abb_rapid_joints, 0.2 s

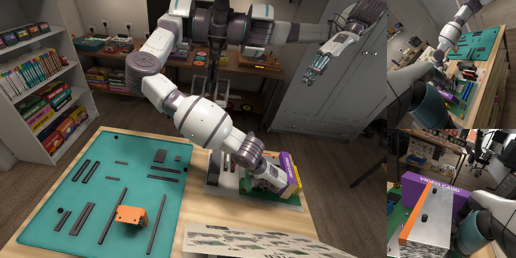R joints 107 7 -105 76 108 -38 -15, 677 283 59, -18 6 -98, 23 97 1, 0, tips 20 47 152, 23 77 155, 9 56 79. L joints 121 119 -71 139 119 -74 -17, 330 429 385, 0 0 -100, -77 64 0, 119, tips 21 12 152, 34 -127 155, 9 -129 155. Torso joints 477. Base. Camera 1107 16 694, -74 -7 -67, -15 99 7
T_ROB_R: MoveAbsJ [106.7,6.7,-104.6,76.0,107.5,-38.1,-14.6], vmax, fine, tool0;
T_ROB_R: g_MoveTo 0.0;
T_ROB_R: Set_thumb [19.6,47.3,152.3];
T_ROB_R: Set_index [23.5,77.4,154.5];
T_ROB_R: Set_middle [8.9,56.1,78.6];
T_ROB_L: MoveAbsJ [120.8,118.6,-70.6,138.8,118.7,-74.0,-16.9], vmax, fine, tool0;
T_ROB_L: g_MoveTo 119.0;
T_ROB_L: Set_thumb [21.0,12.1,152.4];
T_ROB_L: Set_index [33.8,-126.7,154.7];
T_ROB_L: Set_middle [8.6,-128.5,154.6];
Set_torso [477.2];
Set_base [0.0,0.0,0.0];

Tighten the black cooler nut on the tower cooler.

T_ROB_R: MoveAbsJ [107.0,6.8,-105.1,76.5,106.8,-37.2,-12.9], vmax, fine, tool0;
T_ROB_R: Set_thumb [25.7,62.2,147.3];
T_ROB_R: Set_index [25.2,63.6,149.8];
T_ROB_R: Set_middle [8.9,56.1,78.5];
T_ROB_L: Set_thumb [22.0,12.5,152.8];
T_ROB_L: Set_index [33.9,-128.3,154.8];
T_ROB_L: Set_middle [8.6,-129.1,154.6];
